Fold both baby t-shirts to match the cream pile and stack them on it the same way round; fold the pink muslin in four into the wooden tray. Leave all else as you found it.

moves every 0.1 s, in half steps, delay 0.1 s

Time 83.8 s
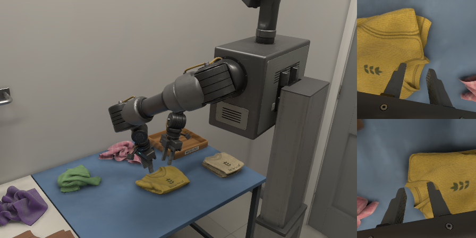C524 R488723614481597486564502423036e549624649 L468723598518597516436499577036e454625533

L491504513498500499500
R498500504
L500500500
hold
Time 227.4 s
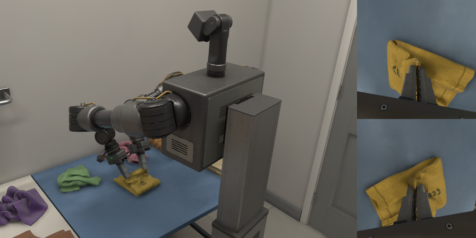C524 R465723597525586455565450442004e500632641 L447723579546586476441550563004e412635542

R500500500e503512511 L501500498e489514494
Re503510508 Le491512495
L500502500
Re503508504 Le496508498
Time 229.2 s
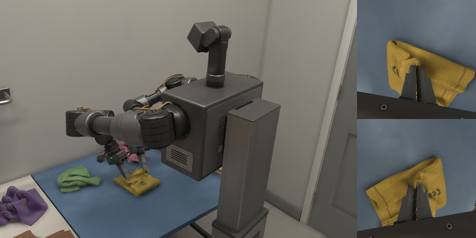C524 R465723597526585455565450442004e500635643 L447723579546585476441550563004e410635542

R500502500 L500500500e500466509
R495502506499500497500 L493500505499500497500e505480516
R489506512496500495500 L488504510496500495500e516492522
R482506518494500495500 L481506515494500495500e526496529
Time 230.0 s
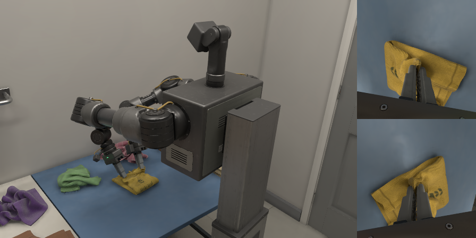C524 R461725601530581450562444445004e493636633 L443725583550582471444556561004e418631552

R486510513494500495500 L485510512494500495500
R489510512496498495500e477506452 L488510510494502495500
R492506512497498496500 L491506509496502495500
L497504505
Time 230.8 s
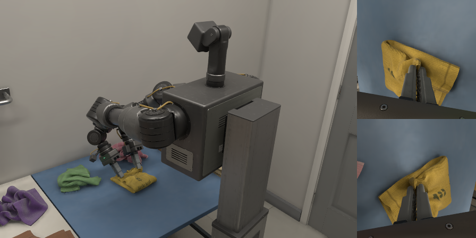C524 R457728605534578447560439448004e488638623 L440727586554578467447561559004e428635560

hold
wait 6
R500498500500500500510 L498500499500500500510
R500498500500500500509 L498500499500500500509e495494497
R498498499 L498502499e496496498
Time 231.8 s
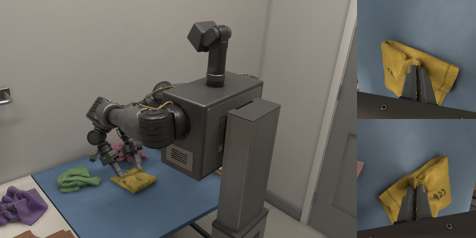C524 R457728605533578447560439448014e488638623 L439728586554578468447561559009e427635560

R497500501502500501500 L497500501e498494499
R497500501504500502513 L499500502502500501512e496498498
R498500504503500504500 L499500502503500504500e490494493
R498500504504500505500 L498500504504498505500
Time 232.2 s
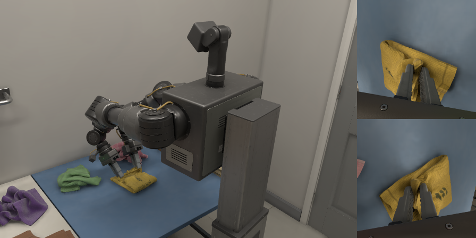C524 R457728605533579448560440447025e488638624 L439728587553579468447560560017e426634559

R495500506506500505500 L495498506506498505500
R490498511506500505500 L490498511506498505500
R484498514507500508500 L485498515507500508500
R482498518509502509500 L482498518508500511500
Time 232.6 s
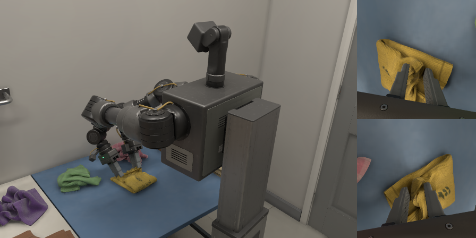C524 R455727607529582451563445445026e489636626 L437728588550582472443555561026e424632558

R484498519511502510500 L482498518510500512500
R484498519512502511500 L482498518512498511500
R482494518511502513500 L480494517512498511500
R482488518513502514500 L478488516513498514500
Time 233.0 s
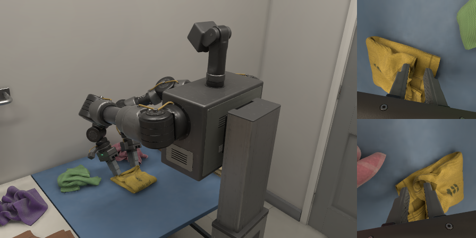C524 R451727610522588458566454440026e491634631 L433727592543588479439546565026e420630555

R485480515513502514500 L484482514513498514500
R491476513515500515500 L486476509514498516500
R499472506516500517500 L494472499516498517500
R505468498518502518500 L500468491518498518500
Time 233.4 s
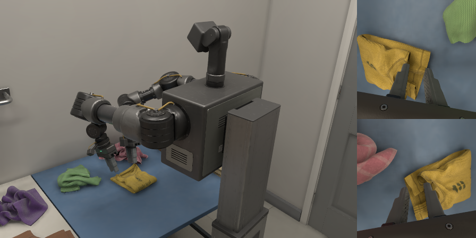C524 R449723613513594467570468436026e496629640 L430723594533594488434532568026e412624548

R514462491519502521500 L506462485519498519500
R519458490520502522500 L511458483520498522500
R522456489520502522500 L513456480520498522500
R524460488518502518500 L515458479519498519500
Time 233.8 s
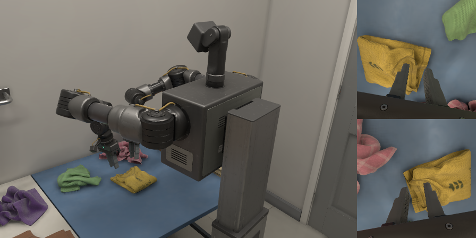C524 R453715611498598480572488431026e505624650 L432715591519598502430512570026e404617537

R519466490515502515500 L512466481515498515500
R515474492511502513500 L509474487512500511500
R509486496 L505486491
hold
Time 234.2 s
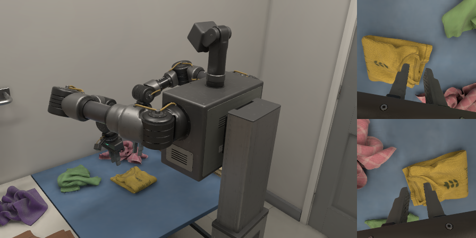C524 R456709610489599489571500430026e508620654 L434709588511599511429500570026e400613532

R500500500 L500500500500500500500
hold
hold
R501496498 L501496498
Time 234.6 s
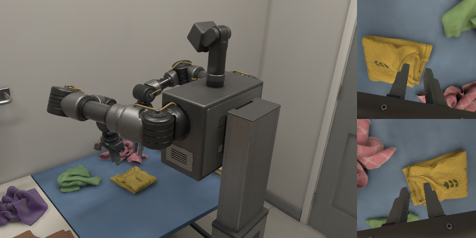C524 R456709610489599488571500430026e508620654 L434709588511599511429500570026e400613532

R501484498e498482499 L500486500e503480504
R500468500e498466499 L500468500e503464504
R500454500502500501500e498452499 L500452500e501450503
R503446499e500448500 L503444499e500448500
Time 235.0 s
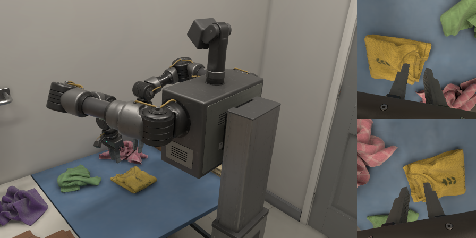C524 R455703610489599489571500430026e508614654 L434703588511599511429500570026e400607532

R503442499e500444500 L500442500e500446500
R500446500e500448500 L500446500e500448500
R500452500e500452500 L500452500e500452500
R500454500e500454500 L500454500e502454501
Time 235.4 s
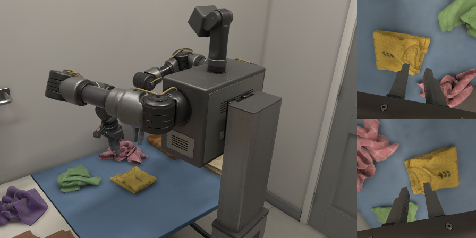C524 R456692610489599489571500430026e508604654 L434692588511599511429500570026e400596532

R500460500e500460500 L500460500e500462500
R500460500e500460500 L501460498e500460500
R500462500e500460500 L501464498e501462503
R500474500e498470499 L500474500e502468505
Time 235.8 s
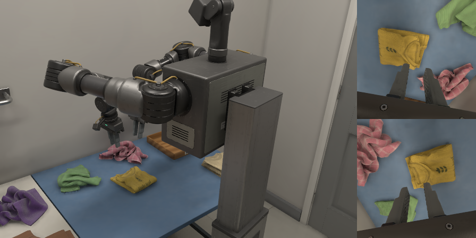C524 R456684610489599489571500430026e508595654 L434684588511599511429500570026e400588532

Le503484504
hold
L500500500
hold
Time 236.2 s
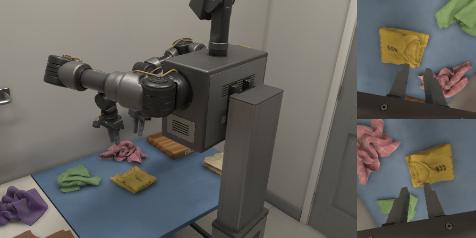C524 R456683610489599489571500430026e507594653 L434683588511599511429500570026e400586532

hold
hold
B500500505
B499500514
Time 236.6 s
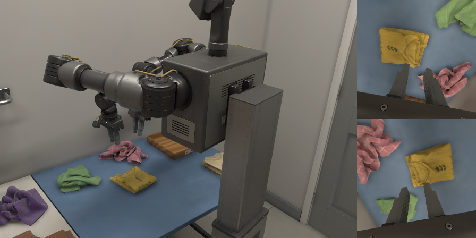C524 R456683610489599489571500430026e507594653 L434683587511599511428500570026e400586531

B498500528
R497498496 B498500540
L498498495 B497500552
R498498495 B496500561
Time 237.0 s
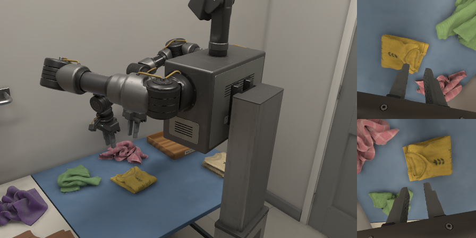C524 R447683600490599488578500438026e494593649 L428683576510599512422500562026e401586516

L499500497 B496500569
B496500574
R501500498 L501500498 B495500579
R499500497500498500500 L501500498500498500500 B495500582
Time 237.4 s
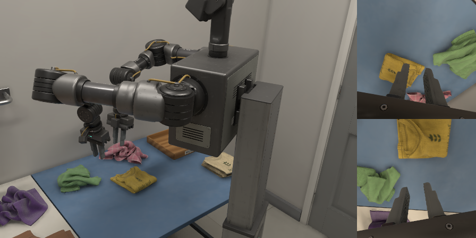C524 R435683578493599486590500456026e470593635 L421683550507599514410500544026e407586486

L502498496 B495500582
R501498498 B495500579
B495500575
B496500569
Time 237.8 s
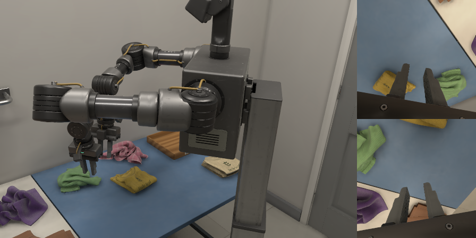C524 R427683550496599485598500478026e448593615 L420683520504599516402500522026e420586455

B497500561
B497500551
L498500504 B497500540
R500500504 B498500527
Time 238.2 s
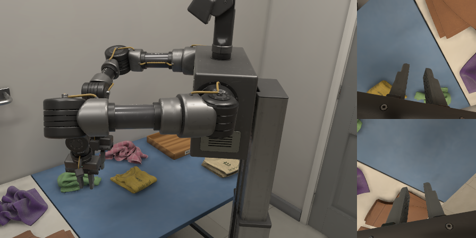C524 R425683532499599485600500493026e436593599 L422683501501599516400500507026e433586437

R502500505500502500500 B499500515
R501500507 L500500504498502499500 B495500505
L500500504 B483500500
B467500499
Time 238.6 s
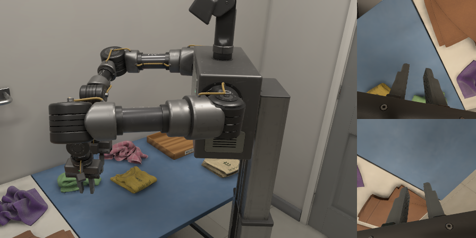C524 R426683530499599485600500495026e437593596 L425683498502599515400501505026e438586435

B455500501
B452500502
B459500502
B472500501
